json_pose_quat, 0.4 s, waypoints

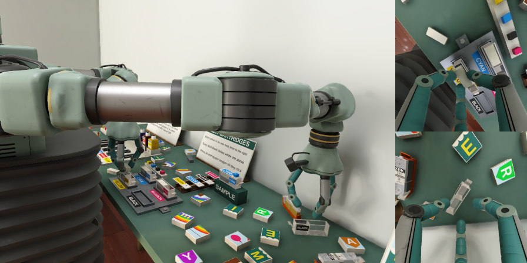R 611 -415 67, 0 0 -100, 59 81 0, 45, tips 0 -30 147, 26 15 147, -26 15 147. L 325 28 61, 2 6 -100, 100 -2 2, 20, tips 0 20 146, 15 -9 145, -15 -9 145. Base. Camera 42 -746 390, 56 79 -26, 82 -56 5
{"right": {"position": [0.611, -0.415, 0.067], "rotation": [0.000, -0.311, -0.950, -0.002], "gripper": 0.045, "thumb": [0.000, -0.030, 0.147], "index": [0.026, 0.015, 0.147], "middle": [-0.026, 0.015, 0.147]}, "left": {"position": [0.325, 0.028, 0.061], "rotation": [0.015, -0.713, -0.700, -0.030], "gripper": 0.020, "thumb": [0.000, 0.020, 0.146], "index": [0.015, -0.009, 0.145], "middle": [-0.015, -0.009, 0.145]}, "base": [0.000, 0.000, 0.000]}

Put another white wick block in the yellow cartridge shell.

{"right": {"position": [0.610, -0.415, 0.067], "gripper": 0.044, "thumb": [0.000, -0.031, 0.147]}, "left": {"position": [0.323, 0.028, 0.051], "rotation": [0.008, -0.713, -0.700, -0.034], "gripper": 0.017, "thumb": [0.000, 0.017, 0.145], "index": [0.013, -0.007, 0.144], "middle": [-0.016, -0.007, 0.145]}}
